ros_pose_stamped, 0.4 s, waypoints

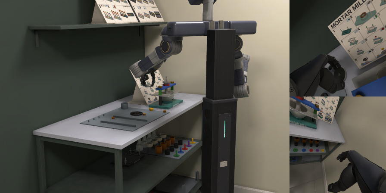R 354 -398 151, 0 0 -100, 100 0 0, 84, tips 15 -3 124, 23 96 125, 7 96 125, -10 40 66, -22 39 60. L 576 152 171, 0 0 -100, -73 -69 0, 44, tips 15 -15 124, 25 -74 125, 6 -75 125, -11 -43 56, -22 -42 51. Base. Camera -1967 1197 644, 91 -36 -20, -37 -93 -1
right_pose: {position: {x: 0.3545, y: -0.3981, z: 0.1511}, orientation: {x: -0.708, y: -0.706, z: 0.000, w: 0.000}}
right_gripper: {position: 0.0839}
right_thumb: {thumb_x: 0.0153, thumb_y: -0.0025, thumb_z: 0.1242}
right_index: {index_x: 0.0234, index_y: 0.0965, index_z: 0.1253}
right_middle: {middle_x: 0.0066, middle_y: 0.0963, middle_z: 0.1252}
right_ring: {ring_x: -0.0100, ring_y: 0.0404, ring_z: 0.0656}
right_little: {little_x: -0.0216, little_y: 0.0387, little_z: 0.0597}
left_pose: {position: {x: 0.5764, y: 0.1524, z: 0.1711}, orientation: {x: -0.919, y: 0.395, z: -0.002, w: 0.000}}
left_gripper: {position: 0.0441}
left_thumb: {thumb_x: 0.0149, thumb_y: -0.0152, thumb_z: 0.1243}
left_index: {index_x: 0.0245, index_y: -0.0737, index_z: 0.1251}
left_middle: {middle_x: 0.0058, middle_y: -0.0749, middle_z: 0.1252}
left_ring: {ring_x: -0.0106, ring_y: -0.0433, ring_z: 0.0558}
left_little: {little_x: -0.0221, little_y: -0.0419, little_z: 0.0510}
base: {forward: 0.0000, left: 0.0000, turn_left: 0.000}

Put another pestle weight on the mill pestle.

right_pose: {position: {x: 0.3545, y: -0.3983, z: 0.1515}, orientation: {x: -0.708, y: -0.706, z: 0.000, w: 0.000}}
right_gripper: {position: 0.0841}
right_thumb: {thumb_x: 0.0151, thumb_y: -0.0031, thumb_z: 0.1243}
right_index: {index_x: 0.0234, index_y: 0.0971, index_z: 0.1253}
right_middle: {middle_x: 0.0065, middle_y: 0.0961, middle_z: 0.1253}
right_ring: {ring_x: -0.0101, ring_y: 0.0404, ring_z: 0.0656}
right_little: {little_x: -0.0213, little_y: 0.0386, little_z: 0.0598}
left_pose: {position: {x: 0.5885, y: 0.0838, z: 0.2201}, orientation: {x: -0.808, y: 0.589, z: -0.002, w: 0.003}}
left_gripper: {position: 0.0294}
left_thumb: {thumb_x: 0.0168, thumb_y: -0.0422, thumb_z: 0.1183}
left_index: {index_x: 0.0229, index_y: -0.0604, index_z: 0.1221}
left_middle: {middle_x: 0.0060, middle_y: -0.0603, middle_z: 0.1210}
left_ring: {ring_x: -0.0103, ring_y: -0.0428, ring_z: 0.0558}
left_little: {little_x: -0.0213, little_y: -0.0411, little_z: 0.0509}
base: {forward: 0.0001, left: 0.0002, turn_left: 0.000}
